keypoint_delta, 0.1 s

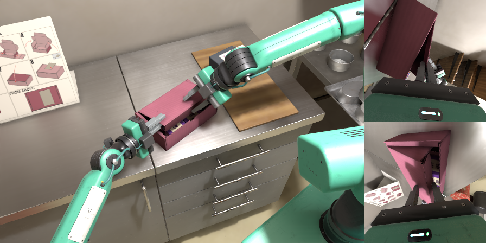R 1 685 651, -64 77 9, 57 54 -62, 35. L -91 688 591, 63 10 77, -16 -95 26, 5. Base. Camera 786, -3 76 64, 100 4 0

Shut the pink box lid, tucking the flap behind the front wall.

R501501500502503496497498502 L499499500502505498500495500 B500500500
